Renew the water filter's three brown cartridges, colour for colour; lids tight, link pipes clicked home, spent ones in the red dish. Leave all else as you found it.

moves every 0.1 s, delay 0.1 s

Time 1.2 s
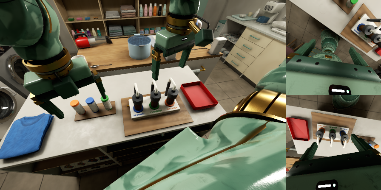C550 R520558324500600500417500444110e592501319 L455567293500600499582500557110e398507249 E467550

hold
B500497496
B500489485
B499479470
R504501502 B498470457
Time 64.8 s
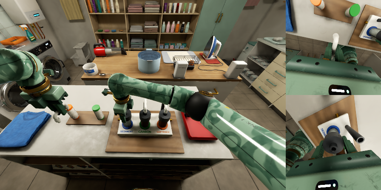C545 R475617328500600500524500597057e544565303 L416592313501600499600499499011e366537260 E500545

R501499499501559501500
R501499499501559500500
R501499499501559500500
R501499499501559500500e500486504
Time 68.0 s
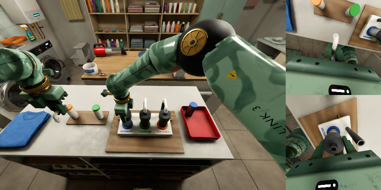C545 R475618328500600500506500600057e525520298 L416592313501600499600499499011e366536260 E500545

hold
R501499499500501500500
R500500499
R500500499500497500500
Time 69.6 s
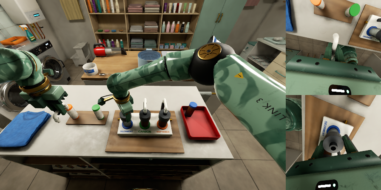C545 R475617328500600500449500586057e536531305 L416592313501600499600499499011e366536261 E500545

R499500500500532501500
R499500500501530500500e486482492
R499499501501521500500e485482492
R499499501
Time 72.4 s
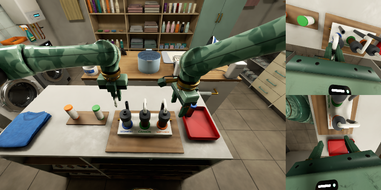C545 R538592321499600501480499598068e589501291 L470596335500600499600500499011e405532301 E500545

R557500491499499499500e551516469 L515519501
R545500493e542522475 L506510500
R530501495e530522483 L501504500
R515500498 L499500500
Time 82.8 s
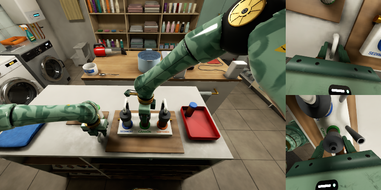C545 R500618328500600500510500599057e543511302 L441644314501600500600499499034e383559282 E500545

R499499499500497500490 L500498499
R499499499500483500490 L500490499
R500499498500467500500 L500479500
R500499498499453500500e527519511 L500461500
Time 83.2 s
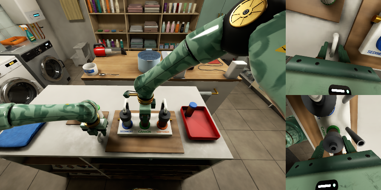C545 R500618328500600500494500600057e544511302 L441642314501600500600499499034e382558282 E500545

R500500498499443500500 L499447500500500500503
R500500498499439500500e533532512 L499442504
R500500498499438500500 L496446511500500500509
R500500498499438500500 L492460525
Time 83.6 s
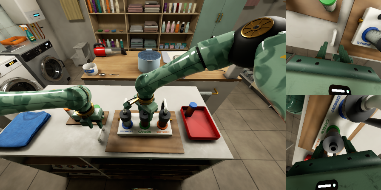C545 R500618328500600501424499565057e555520306 L440621315501600501600499499046e379549281 E500545

R500500498499439500500 L487475539499500500512
R500500498499439499500 L483486550
R501500497499438499500 L482492553499500500504
R501500497499438499500 L486496542
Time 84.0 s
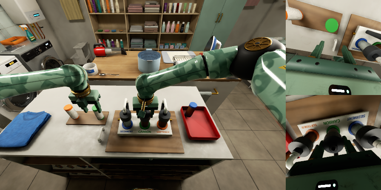C545 R500618328499600501401499483057e562529308 L434611333501600500600499499062e381543284 E500545

R501501497499438499500 L491498528
R501501497499438499500 L495498513
R502501498500437499500
R502501498500438499500
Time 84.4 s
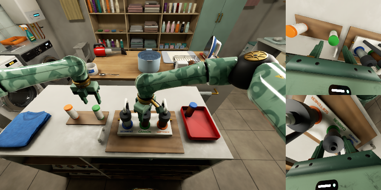C545 R500618328499600500451500413057e566537309 L431611343501600499600499499062e386543288 E500545

R502501498500438499500
R502501498500438499500
R502501498500438499500
R502501498500438499500
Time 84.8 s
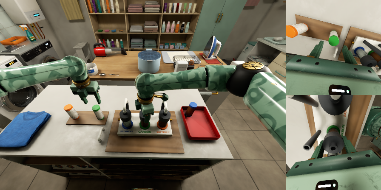C545 R500617328499600500537500407057e568544309 L431611343501600500600499499062e386543288 E500545

R502501498500439499500
R502501498500438499500
R502501498500438499500
R501501498500438499500
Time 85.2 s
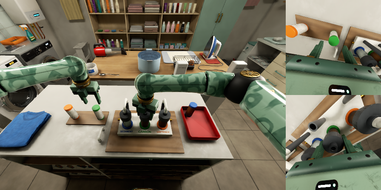C545 R500617328499600500595501470057e569550308 L431611343501600500600499499062e386543288 E500545

R501501498500438499500
R501501498500438499500
R501501498500438499500
R501502498500438499500
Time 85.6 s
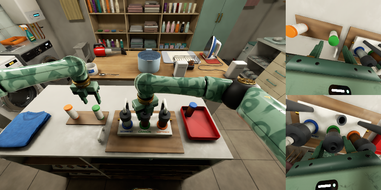C545 R500617328499600500583501555057e570556307 L431611343501600500600499499062e386543288 E500545

R501502498500440499500
R501502498500446499500
R501502498500456499500
R501502498500473500500
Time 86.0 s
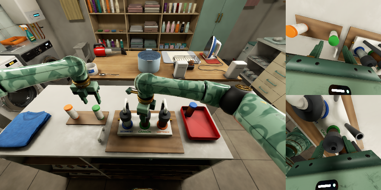C545 R500617328499600500518500598057e570561306 L431611343501600500600499499062e386543288 E500545

hold
hold
R500502498500499500500
hold
hold
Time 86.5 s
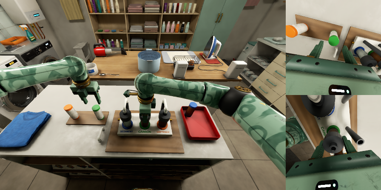C545 R500617328499600500503500600057e569562305 L431611343501600500600499499062e386543288 E500545

R501502498500500500511
hold
hold
hold
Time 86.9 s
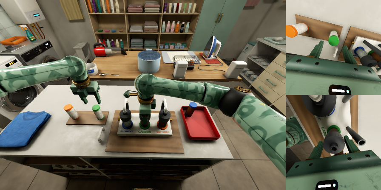C545 R500618328499600500503500600068e570562305 L431611343501600500600499499062e386543288 E500545

R500499500500502500500
R500499500500515500500
R500499499500531500500
R500500499500546500500
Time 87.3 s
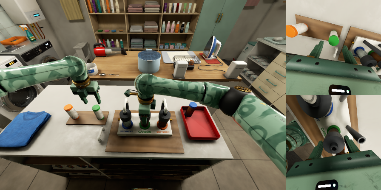C545 R500617328499600500517500599068e570562305 L431611343501600500600499499062e386543288 E500545

R500500500500554500500
R500499500501558500500
R500499499500559500500
R500499499500559500500
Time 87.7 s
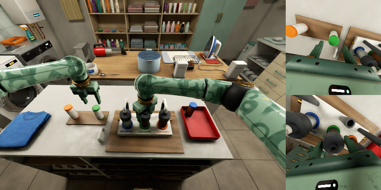C545 R500618328499600501581500558068e570558307 L431611343501600500600499499062e386543288 E500545

R501499500500559500500e498483504
R500499500500558500500
R500499500500558500500
R500499500500559500500
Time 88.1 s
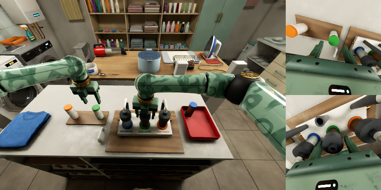C545 R500617328499600500597501477068e569551308 L431610343501600500600499499062e385543288 E500545

R500499500500559500500
R500500499500559500500
R500500499500559500500
R500499500500559500500
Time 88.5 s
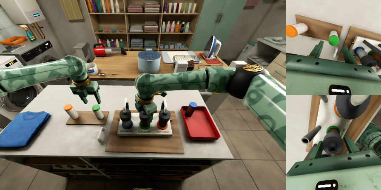C545 R500617328499600500546500411068e568546309 L431610343501600500600499499062e385543288 E500545

R500499500500559500500
R500499500500559500500
R500499499500559500500
R500499499500558500500e493482500
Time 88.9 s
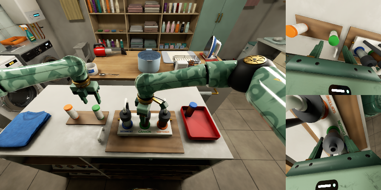C545 R500617328500600500463500407068e567540309 L431610343501600500600499499062e385543288 E500545

R500499499500558500500
R500499500500558500500
R500499500500558500500
R500499500500559500500
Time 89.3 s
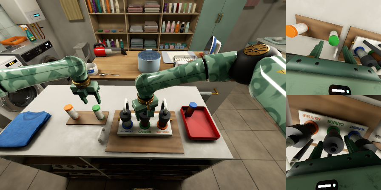C545 R500618328500600500406500467068e563533309 L431611343501600500600499499062e386543288 E500545

R500499499501558501500
R500499499501558501500e489480498
R500499499500558500500
R500499500500558500500
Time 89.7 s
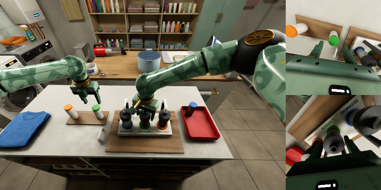C545 R500617328500600501413499549068e559525308 L431610343501600500600499499062e385543288 E500545

R500499500500557500500
R501499500500550501500
R500499500500540501500
R500499499500524500500
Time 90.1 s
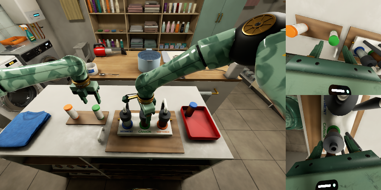C545 R500617328499600500472500596068e554519306 L431610343501600500600499499062e385543288 E500545

R500499499500509500460
R500499500500501500460
R500500499500499500460
R500500499500499500490
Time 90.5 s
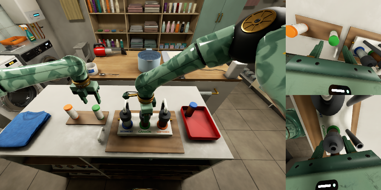C545 R500617328499600500486500599057e552517305 L431610343501600500600499499062e385543288 E500545

R500500499500497500490
R500500499500484500490
R500500499500469500500
R501500499500455500500
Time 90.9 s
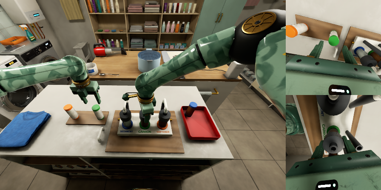C545 R500617328499600500471500596057e553518306 L431610343501600500600499499062e385543288 E500545

R501500499500446499500e512514504
R501500499500443499500
R501500499500443500500
R501500498500442500500
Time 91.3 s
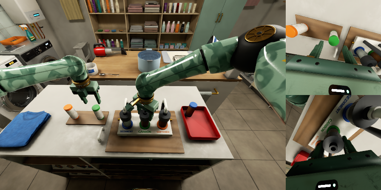C545 R500617328499600500413499549057e558523307 L431610343501600500600499499062e385543288 E500545

R501500498500442499500
R501500498500442499500
R501500498500442499500
R501501498500442499500
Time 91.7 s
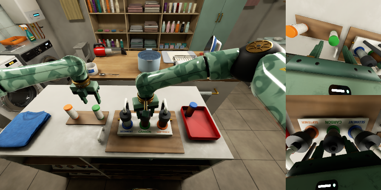C545 R500617328499600500405499467057e563531308 L431610343501600500600499499062e385543288 E500545

R501501498500442499500
R501501498500442499500
R501501498500442499500e503513500
R501501498500441499500
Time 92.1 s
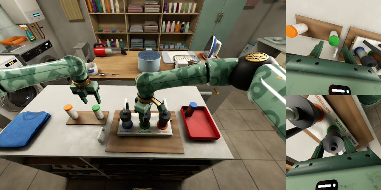C545 R500616328499600500461500408057e566538309 L431610343501600500600499499062e385543288 E500545

R501501498500442499500
R501501498500442499500
R501501498500442499500
R501501498500442500500
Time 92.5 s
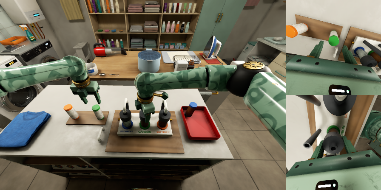C545 R500616328499600500543500410057e568544309 L431611343501600500600499499062e386543288 E500545

R501501498500441500500
R501501498500442500500
R501501498500442500500
R501501498500442499500
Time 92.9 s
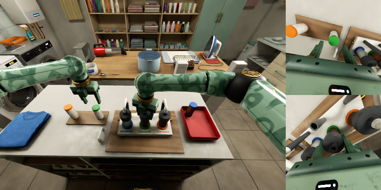C545 R500616328499600500596501472057e569550308 L431610343501600500600499499062e386543288 E500545

R501501498500442499500
R501501498500442500500
R501501498500442499500
R501501498500441499500
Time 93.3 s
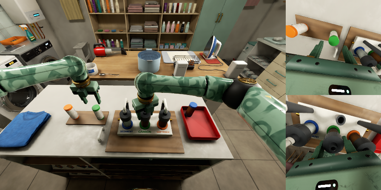C545 R500616328499600500585500552057e570555307 L431610343501600500600499499062e386543288 E500545

R501501498500441499500
R501502498500442499500
R501502498500444499500
R501502498500450499500
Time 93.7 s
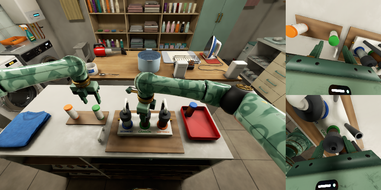C545 R500616328499600500517500599057e570560306 L431610343501600500600499499062e386543288 E500545

R501502498500459499500
R501502498500476499500
R501502498500491499500
hold
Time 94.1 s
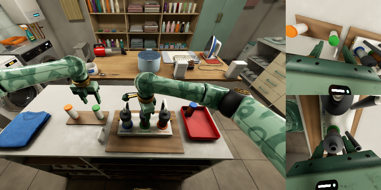C545 R500616328499600500470499595057e570564305 L431610343501600500600499499062e386543288 E500545

hold
R501502498500500499511
hold
hold
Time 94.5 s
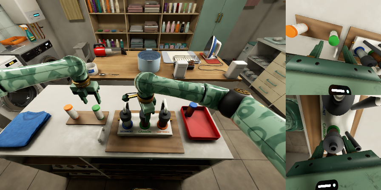C545 R500616328499600500469500595068e569564305 L431610343501600500600499499062e386543288 E500545

hold
R500499499500503500500
R500499499500516500500
R500500499500532500500
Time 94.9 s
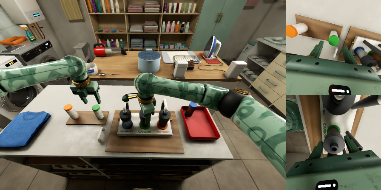C545 R500616328500600500473500596068e569564305 L431610343501600500600499499062e386543288 E500545

R500500500500546500500
R500499500500554500500
R500499500501558500500
R500499500501558500500
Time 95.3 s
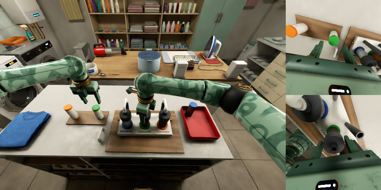C545 R500617328500600500540500592068e570560306 L431610343501600500600499499062e385543288 E500545

R500499499501559500500
R500499500500558500500
R500499500500559500500
R500500499500559500500
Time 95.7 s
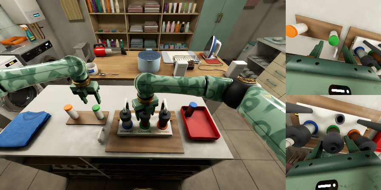C545 R500617328500600500595500531068e569555307 L431610343501600500600499499062e385543288 E500545

R500499499501558500500
R500499500501558500500
R500499500500559500500
R500499500500559501500
